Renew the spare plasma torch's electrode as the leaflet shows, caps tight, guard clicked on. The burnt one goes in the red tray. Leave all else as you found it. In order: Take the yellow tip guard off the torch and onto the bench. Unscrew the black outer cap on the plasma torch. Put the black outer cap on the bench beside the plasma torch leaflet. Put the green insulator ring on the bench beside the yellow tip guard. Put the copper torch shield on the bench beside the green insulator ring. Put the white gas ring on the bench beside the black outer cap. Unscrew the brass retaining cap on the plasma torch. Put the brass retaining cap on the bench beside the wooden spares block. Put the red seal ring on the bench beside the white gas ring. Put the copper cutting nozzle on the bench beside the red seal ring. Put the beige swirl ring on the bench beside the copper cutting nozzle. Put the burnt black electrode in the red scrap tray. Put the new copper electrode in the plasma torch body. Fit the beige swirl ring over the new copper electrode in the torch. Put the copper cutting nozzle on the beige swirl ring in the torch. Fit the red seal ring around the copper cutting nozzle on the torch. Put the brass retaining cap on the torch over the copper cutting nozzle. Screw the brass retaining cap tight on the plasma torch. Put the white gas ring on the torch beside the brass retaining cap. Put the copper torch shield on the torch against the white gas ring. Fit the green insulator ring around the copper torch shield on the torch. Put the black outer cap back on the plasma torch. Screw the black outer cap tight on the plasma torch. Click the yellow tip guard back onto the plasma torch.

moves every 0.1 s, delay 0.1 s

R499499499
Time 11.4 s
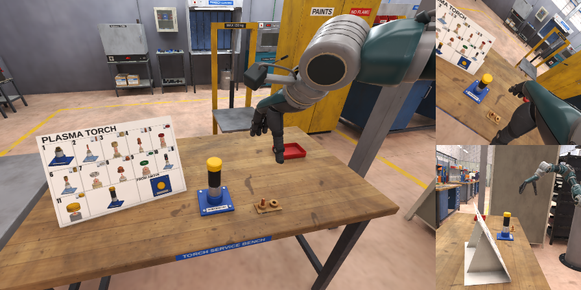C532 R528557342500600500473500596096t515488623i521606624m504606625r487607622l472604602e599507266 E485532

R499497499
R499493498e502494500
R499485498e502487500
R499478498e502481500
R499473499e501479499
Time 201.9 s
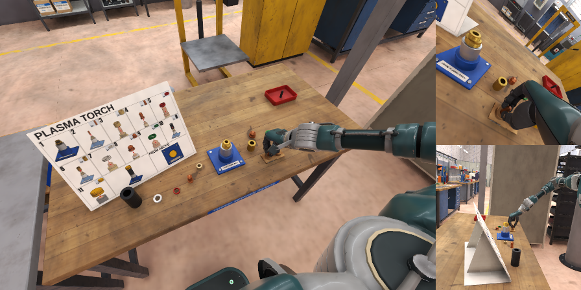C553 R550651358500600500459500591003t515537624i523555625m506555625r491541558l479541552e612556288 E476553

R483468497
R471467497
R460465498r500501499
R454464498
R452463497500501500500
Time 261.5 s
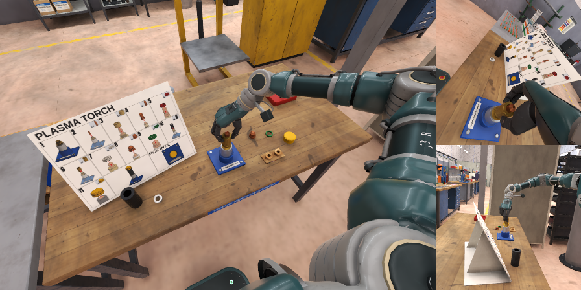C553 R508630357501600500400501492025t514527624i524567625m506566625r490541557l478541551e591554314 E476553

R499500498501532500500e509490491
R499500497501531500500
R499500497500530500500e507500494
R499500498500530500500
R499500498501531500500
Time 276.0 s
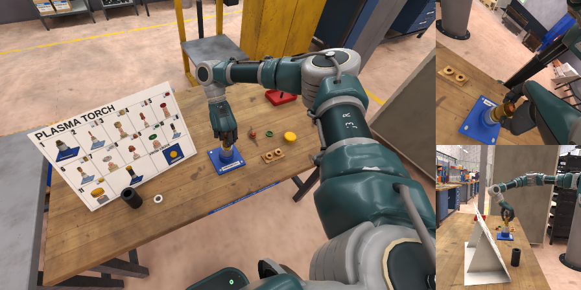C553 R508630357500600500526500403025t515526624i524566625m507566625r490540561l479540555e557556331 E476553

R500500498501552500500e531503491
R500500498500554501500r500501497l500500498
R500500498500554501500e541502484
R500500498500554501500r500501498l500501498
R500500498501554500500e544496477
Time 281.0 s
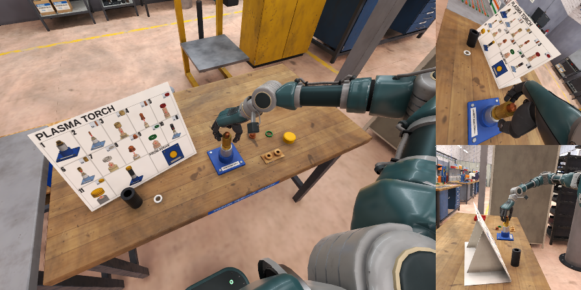C553 R508631357501600500402501522040t515519624i524574625m506575626r490541566l478540559e595552311 E476553

R499499498499461500500
R499499498499453500500e474508521
R498500498500447501500
R498499498500445500500
R499499498500444499500e456505525
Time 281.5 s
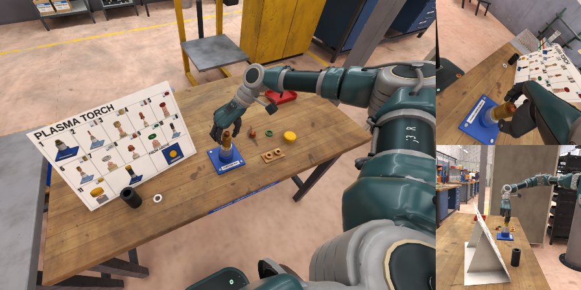C553 R508630357499600501415500447040t515519624i524574625m506575626r490541566l479539559e585555319 E476553

R500499498500443499500
R500499498500443499500e452500521
R500500498500444499500
R500499499500444498500e460497512
R501500499500444498500
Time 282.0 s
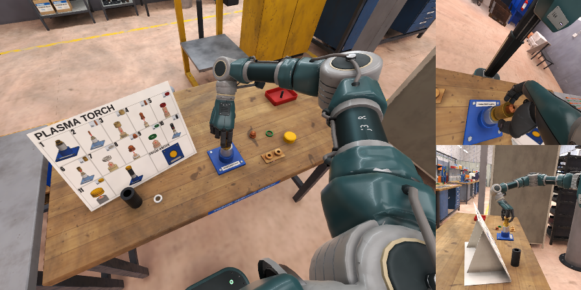C553 R508630356498600500499500400040t515519624i524574625m506575626r490541566l479539559e563556329 E476553

R500499500501457498500
R500499500501479498500e488496502
R501499499
hold
hold
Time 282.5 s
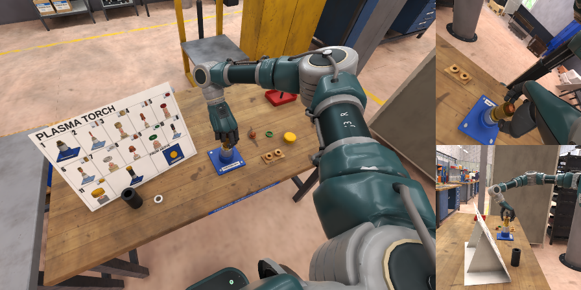C553 R508631356500600500545500411040t515519624i524574625m506575626r490541566l479539559e554556332 E476553

R499499499
Rt500504500i500497500m500496500
Rt500505500i500495500m500494500
Rt500505500
Rt500504500i500496500m500494500
Rt500504500i500496500m500494500
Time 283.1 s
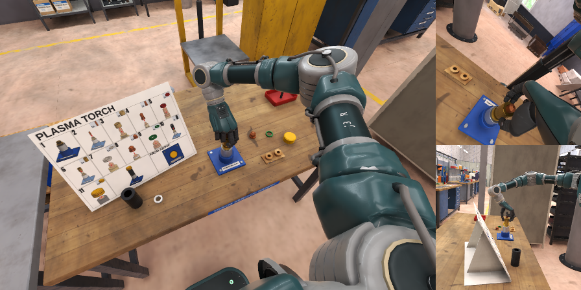C553 R508631357500600500545500411032t515523624i524570625m506569626r490541566l479539559e554555332 E476553

Rt499500500i500496500m500494500
Ri500495500m500499499
Rt500505499i500499500m500497499
Rt501513497i499497499m500495497r500500498l500500498
Rt502518496i499495498m500492497r500500497
R500500499500501500500t501513497m500493497l501500497
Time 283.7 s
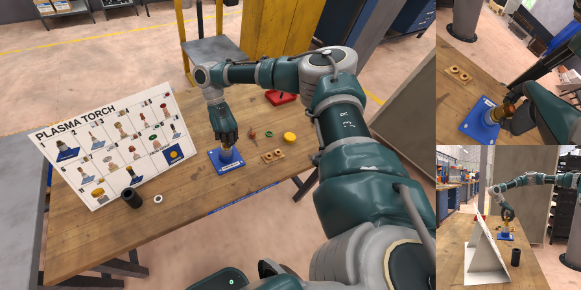C553 R508631357500600500545500411026t515525624i524567625m506566625r490541565l479539558e554556332 E476553

R500500498500508500500r500500497
R500500498500518500500r500500497l501501498
R500500498500534501500l500500498e515504497
R500500498501547501500r500500497l500500498
R500500498501553500500t501513497m499493498l500500498
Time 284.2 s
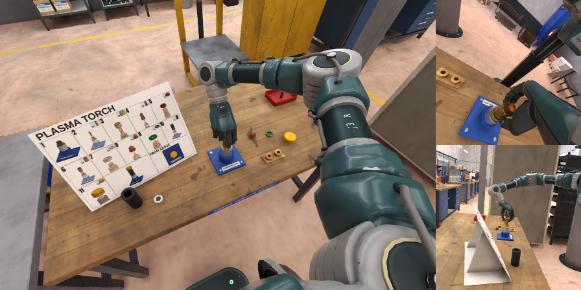C553 R508631357500600500521500402025t515526624i524566625m507565625r490541561l479540555e557556331 E476553

R500500498500553500500t502515496i499494498m499492497r500501497l500501498e537502487
R500500498500553501500t503517495i499493498m499491497l500501498
R500500498500554501500t503518495r500501498l500501498
R500500498500554501500m500491497r500501498e543497477
R500500498501554500500l500501499
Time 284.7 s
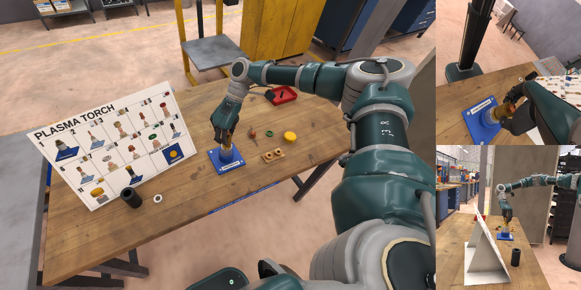C553 R508630357500600500433500426025t515526624i524566625m506565625r490541557l478541552e577556324 E476553

R500500498501554500500
R500500498501552501500
R500500498501544501500
R500500498501535500500
R500500498501531500500
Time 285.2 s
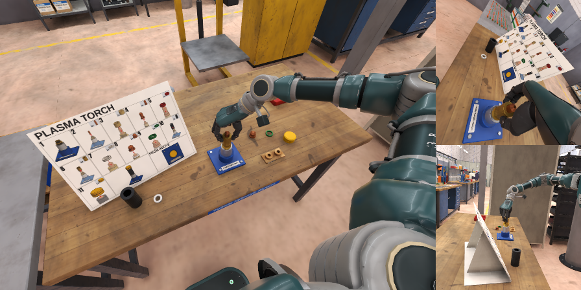C553 R508630357500600500401500513025t515526624i524566625m506566625r490542556l478542551e594553311 E476553

R500500497500530500500e504487495
R499500497500529500500e503493497
R499500497500529500500e504505497
R499500497501530500500
R499500498501533499500
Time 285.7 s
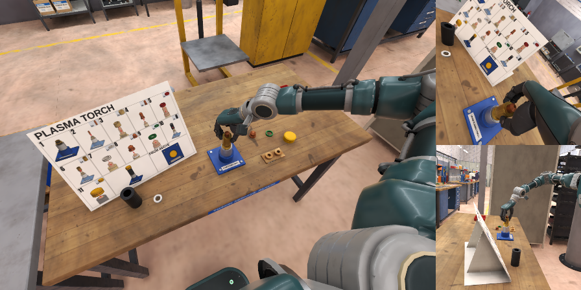C553 R508630357499600499421500561025t515527624i524566625m506566626r490542556l478542551e597552309 E476553

R499500498501537499500
R499500498501541500500
R499499498501547500500e478506519
R499499499500551499500
R498499499500553499500t503516496i498491498m500490496r500501499
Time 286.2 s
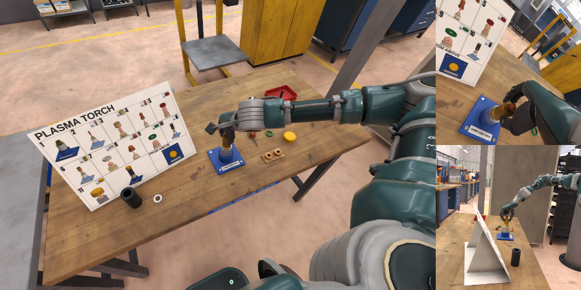C553 R508631357499600500472500596025t515527624i524567625m506566626r490542556l478542551e592555314 E476553

R498499499501554499500e457508528
R499499498501554499500
R499499498500548499500e462508519
R499499498500529499500
hold
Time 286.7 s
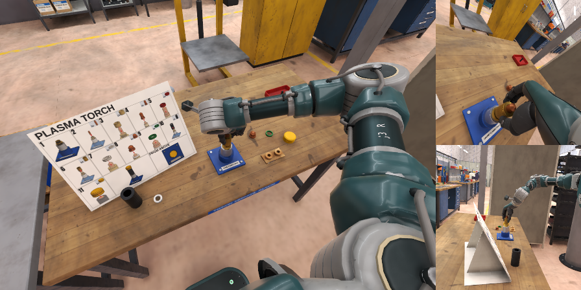C553 R508631357499600500565501576025t515526624i523566625m506566625r490543556l478542551e571560327 E476553

hold
R498499498t504516496i499493498m500491497
R498499498500498499500t501507499i500497499m500496499
R498499498500496500500t500499500i500501500m499500500
R498499498500492500500m500501500
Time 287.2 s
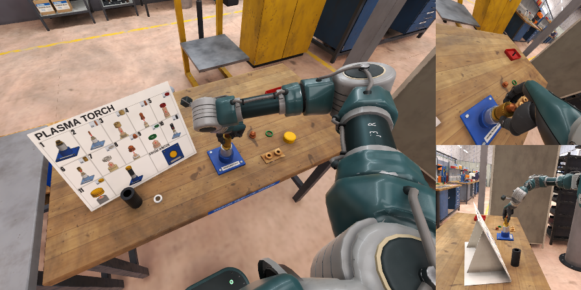C553 R508631357500600500566500575025t515526624i524567625m507566626r490543556l478542551e570560327 E476553

R498500498500479500500t500498500i500501500m500501500
R499500498500466500500t500498500i500501500m501502500
R500499498500458500500t500496500i500503500m500503499e534491482
R500499498500456500500t500495500i500506500m500506499r500499504l501498504
R499499499500455500500i500505500m500506499l500499503
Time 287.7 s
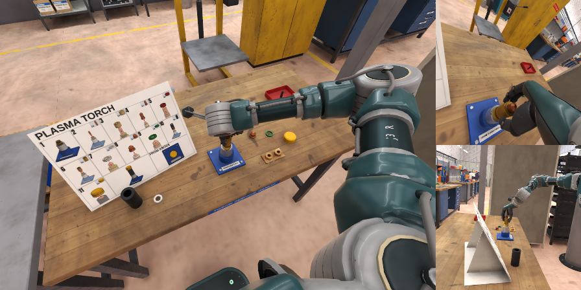C553 R508631356500600500529500596032t515523624i524569625m506570626r490543556l478542551e580558322 E476553

R500500499500455500500m500503500r500498507l501498506
R500499499500455500500r500499503l500500503e530492477
R501500499500456500500l500500503
R500499499500459501500r500500502l500500502
R500500499500463501500
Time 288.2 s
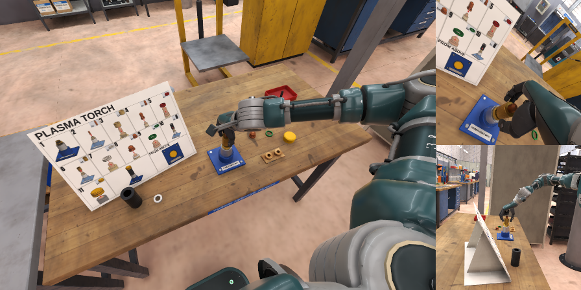C553 R508631356501600500445501583040t515519624i524574625m506575625r490541562l478540557e596554310 E476553

R499499500500471501500
R500499500500485501500r500500502l501500501
hold
R500499498500500500500r500500502
hold
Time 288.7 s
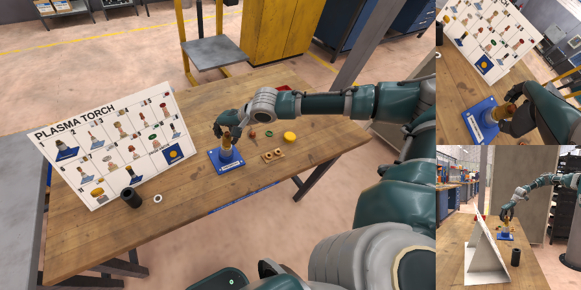C553 R508631357500600500421500561040t515519624i524574625m506575625r490541565l479540559e597553309 E476553

Rt500505500i500495500m500495500
R499500499
Ri500495500m500495500
Rt500504500i500495500m500495500e497494501
Rt500504500i500495500m500495500
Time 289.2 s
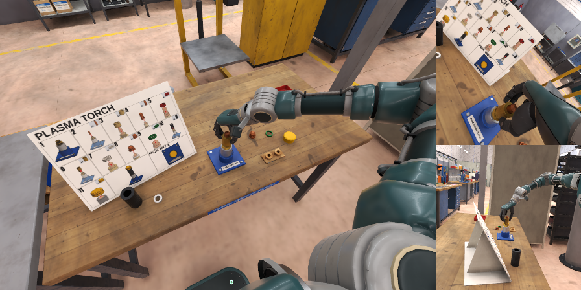C553 R508631357500600500421500561031t515523624i524570625m506570625r490541566l479540559e597552309 E476553

Rt500504500i500495500m500495500
Rt500499500i500494500m500500499
Rt501506498i499497499m500497498
Rt501513497i499495498m500494498r500500497l500500498
Rt501514497
Rl500500497
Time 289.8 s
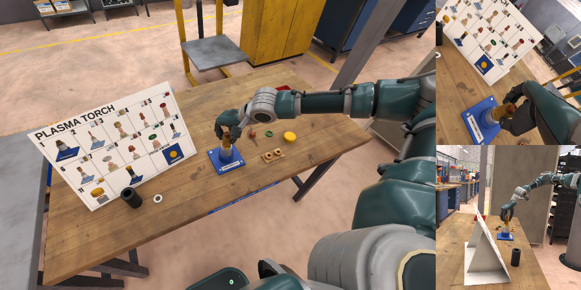C553 R508631357500600500421500561026t515525624i524565625m506567625r490541564l479540558e596551310 E476553

Rm500494498r500500497
Ri499494498l501501498
Rr500500497l501501498
hold
R500499498500503500500t502520494i498491497m499490496r500500497l500500498
R500499499500510499500t503529490i498486496m499486494l500500498
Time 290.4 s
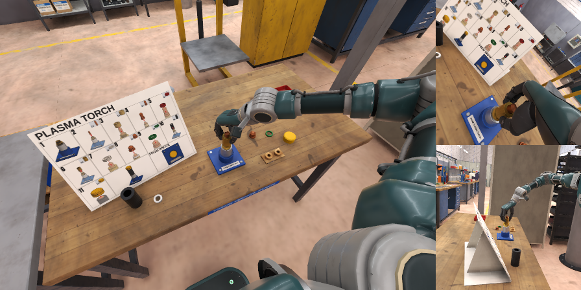C553 R508631357500600500422500562025t515526624i524565625m507567625r491540560l479541554e596551309 E476553

R500499499500516499500t503530489m499485494r499501497l500500498
R500499499500518500500t504532488i498484495m499483493l500501498
R500499499500518500500t505535486i497483494m499482493
R501499500501518500500t507534486r500501499l500501499
R500499500501519500500m500482492r500502499
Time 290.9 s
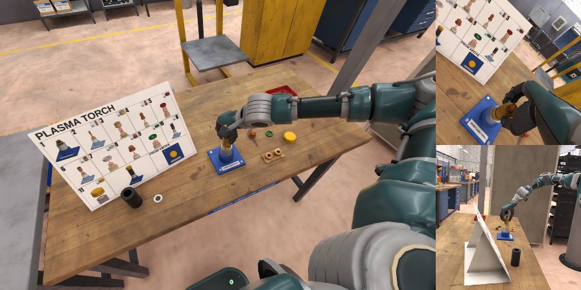C553 R508631357500600500443500582023t512527624i525564625m505566625r490541557l478542551e596553311 E476553

R501499500501519500500t508534486
R501498500500517500500
R501499500500512499500
R501499500500508499500
R501498500500507500500t511535486e496497504
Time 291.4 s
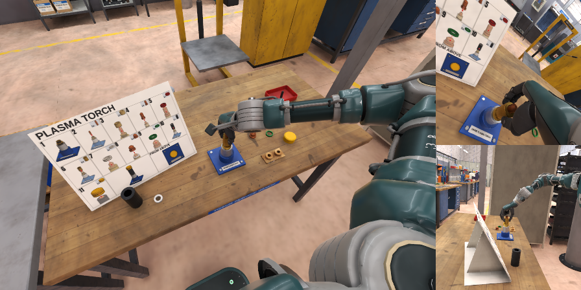C553 R508631357500600500464500593023t511527624i525563625m507567625r490543556l478542551e594555313 E476553

R502498500500507500500
R502499500500507499500
R501499499500507499500
R501499499500507499500t512535485
R501499499500507500500
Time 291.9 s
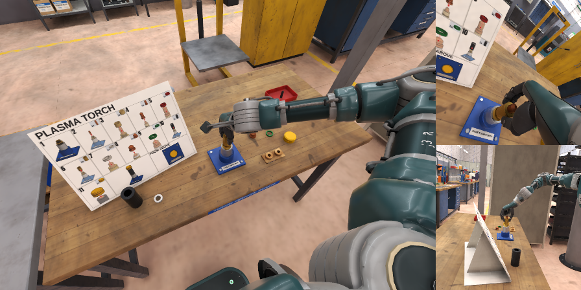C553 R508631357500600500475500597023t511527624i525563625m507567625r490543556l478542551e591554315 E476553

R502499499500507500500
R500499499500498500500t513535485i496484494
hold
R500499499
hold
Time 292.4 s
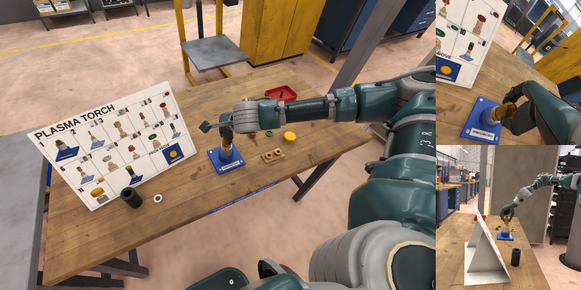C553 R508631357499600500475500597023t514527624i525564625m507567625r490543556l478542551e591554315 E476553

hold
R501499499500500499500t507520494i498490497m499489496
R501499499500499499500t500502500i500499500m500499500
R501499499500499499500t500499500i500501500m500501500
R501499499500498499500t500499500i500502500m500502500
Rt500499500i500502500m500502500
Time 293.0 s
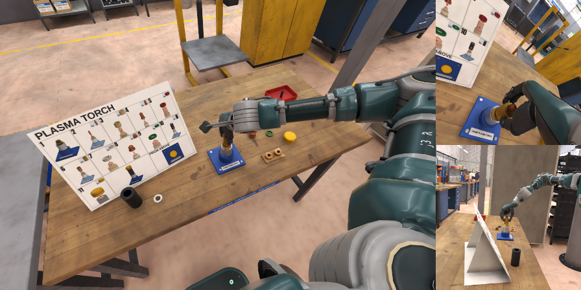C553 R508630357500600500474500596027t514525624i525566625m507568626r490543556l478542551e591554315 E476553

Rt500498500i500502500m500503500
Rt500493500i499508500m500507500r500499502l500499501
Rt500491500i499512500m500509500r500499504l500500503
Rt501493500i499509500m500506500r500497505l500499504
Rt501497500i499504500r500498506l501497504
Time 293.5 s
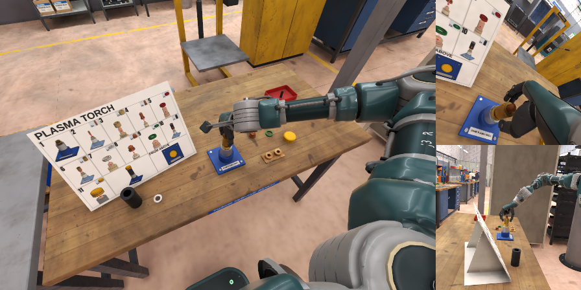C553 R508630357501600500473500596046t514516625i524577626m507577626r490541560l478541554e591554314 E476553

R499499497t501500500r500500504l501498505
Rr500501504
Rr500500502
R499500499r500500502l500500502
Rr500499501l500500501
hold
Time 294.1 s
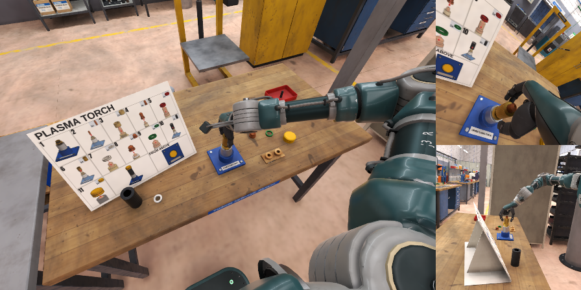C553 R508630357501600500472500596047t515516625i524578626m507578626r490541565l479539559e591554315 E476553

R499496498500499500500
R499490498500497500500
R500482499500495500500
R500475499500494500500
R499471499500494500500
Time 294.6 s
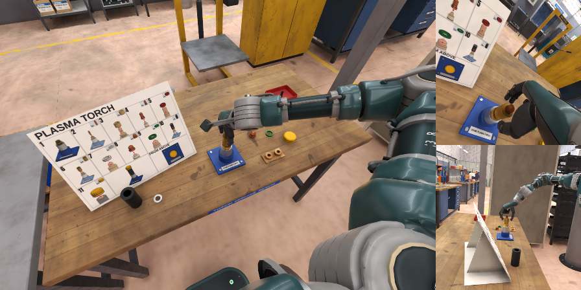C553 R508627356501600500469501595046t515516625i524578626m507578626r490540566l479539560e592553313 E476553

R499472498500494500500
R499479498500495500500
R499487499500497500500
R499493499
hold
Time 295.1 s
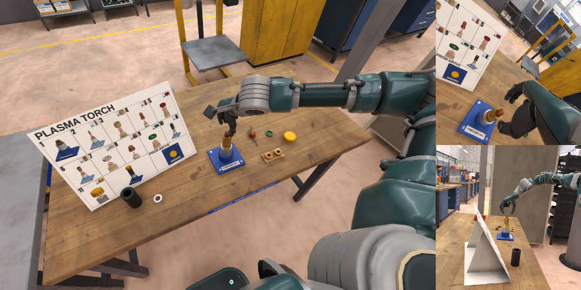C553 R508615356501600500460500592046t515516625i524578626m507578626r490540566l479539560e596550310 E476553

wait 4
R500500499
hold
hold
hold
Rt500499500i500501500m499499499
Rt500493501i498508501m499490495
Rt500483501i495518501m498474479
Rt500476499i494524499m500468460
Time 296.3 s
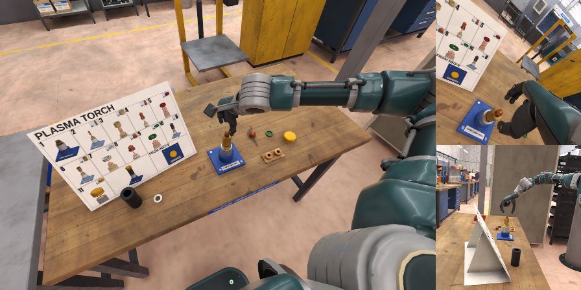C553 R508615357501600500460500592050t515512625i523583626m506571622r490540566l479539560e596550310 E476553

Rt500479498i493519497m501479461
Ri496510497m501491474
Rm500499488
Rm500499494
Rt500499500m500500496
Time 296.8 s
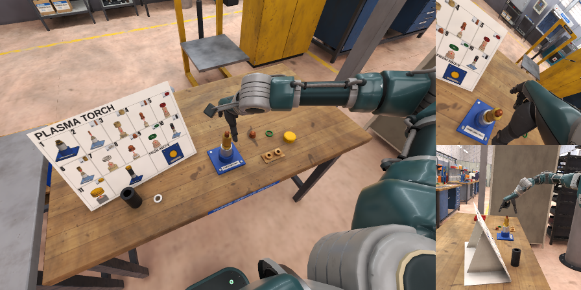C553 R508615357501600500460500592070t515489623i515605624m506543578r490540566l479539560e596550310 E476553

hold
Rt500506501i499494501
R494499495t500512502i499487502e498497502
R488498490t500514501i500483496e493494506
R478499484t500511501i500486493
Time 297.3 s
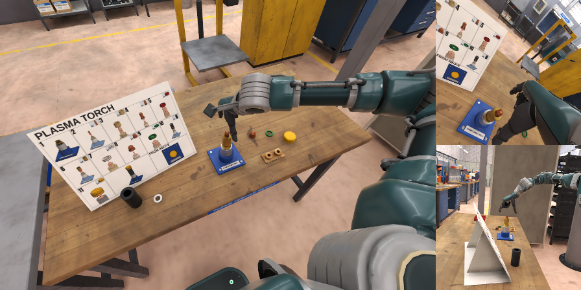C553 R506615356501600500460501592060t515495624i515596625m506543575r490540566l479539560e594548312 E476553

R470503479t500506500i500489486
R464513474i501489486
R461523472t500499497i501491490
R459529471t500504494i501497496
R459531471t501510487i501498499
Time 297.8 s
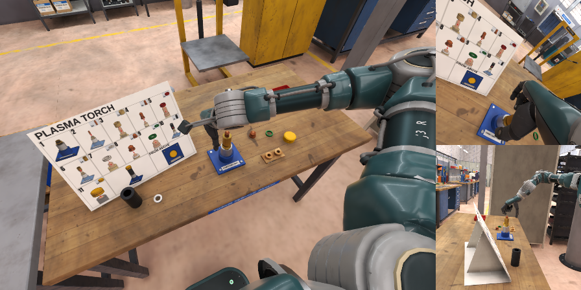C553 R490621344501600500460501592041t515504624i516576608m506543575r490540566l479539560e578552323 E476553

R459531470t501512483i500499500e450518522
R459530470t501510487e449518519
R459530470t499502501i500496499m500500499e447523514
R460531470t499496504i500499500m501500500e448527509
R459531470t500501498e448527505
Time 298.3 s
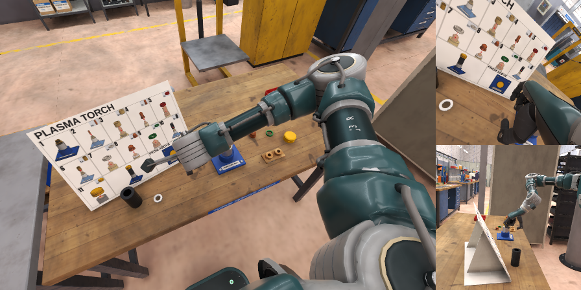C553 R470637329501600499460501592026t516517611i517573607m506543574r490540566l479539560e551563332 E476553

R460531471t501508494i501494498m500500499r500501499l500500499
R462528472t501517493i502486495m500500497r500500497l501500497
R465525475t500499499i500502500m499500500r500500501l501500500
R474522481501499501500t500496500i499508502m500500501l500500501e468520492
R484520487r500500502e478514493
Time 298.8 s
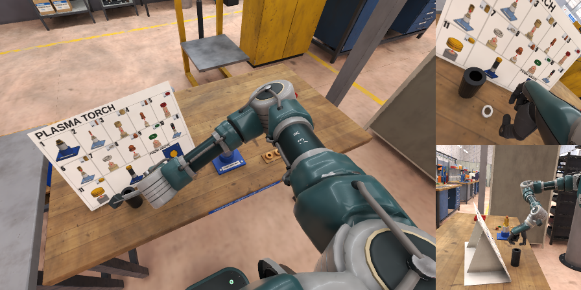C553 R452651317501600499460501592012t516526606i518564604m506543572r490540564l479539558e531575331 E476553

R493514494
R497507497500500500500
hold
hold
R500500499
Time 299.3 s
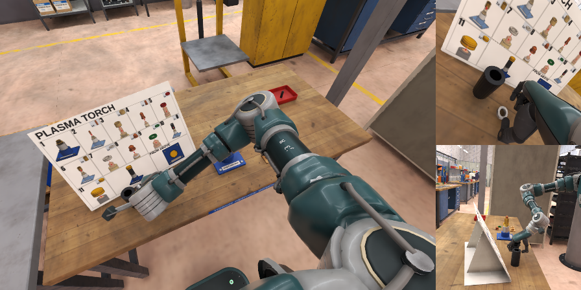C553 R448657314501600500460500591025t516519606i517575607m506543574r490540566l478539559e525579329 E476553

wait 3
R500505499
R501510499
R502515499
R502517499
R501513498
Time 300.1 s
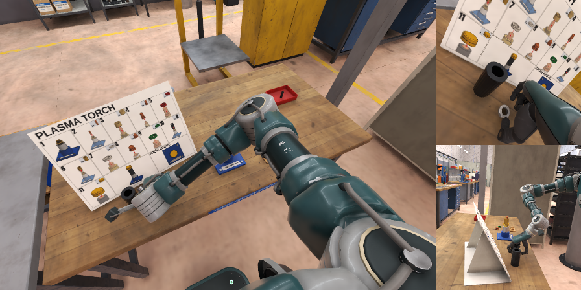C553 R448662314501600500460500591025t516519606i517575607m506543574r490540566l478539559e526582328 E476553

R499507498
R499503499
hold
hold
hold
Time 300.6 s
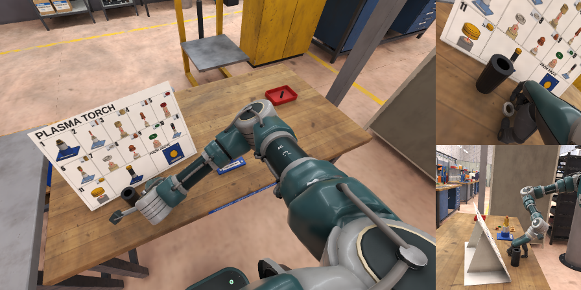C553 R448665314501600500460500591025t516519606i517575607m506543574r490540566l478539559e526584327 E476553

Rt500504500i500495501
hold
Ri500495500
Ri501495500
Rt501502500i501495500
Rt501503500i501495500
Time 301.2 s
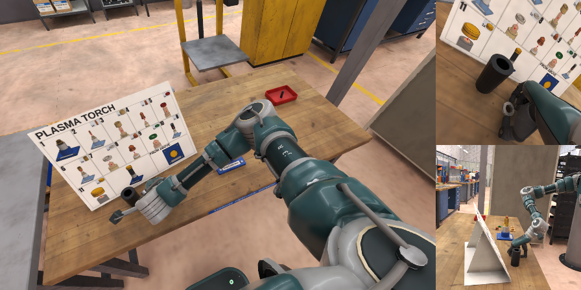C553 R448665314501600500460500592017t516523606i517568608m506543574r490540566l478539559e526584327 E476553

Rt500502500i500497500
Rt500501499i500498498r500500499
R500501498t500502499i501496498m500500497r500500497l501500497
Ri501497498
Rt500504499i501495499m500500497r500500497
